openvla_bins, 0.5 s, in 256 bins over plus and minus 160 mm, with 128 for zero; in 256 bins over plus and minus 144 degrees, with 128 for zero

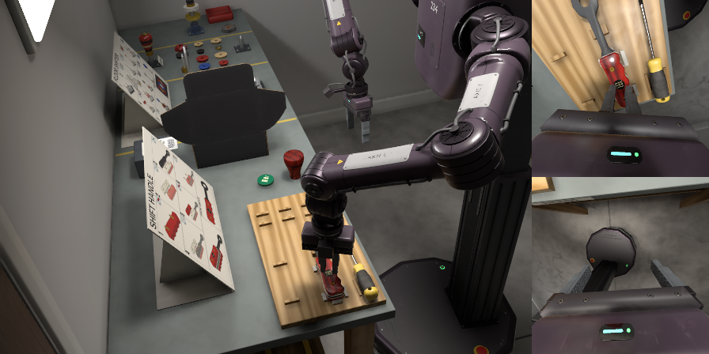R 287 -141 1615, 12 87 47, -23 -44 87, 110. L 147 209 1203, 10 78 62, 96 8 -25, 16. Base. Camera 1851, -10 -78 -62

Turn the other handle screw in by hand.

128 128 128 128 128 128 255 125 122 138 123 88 96 38 128 128 128
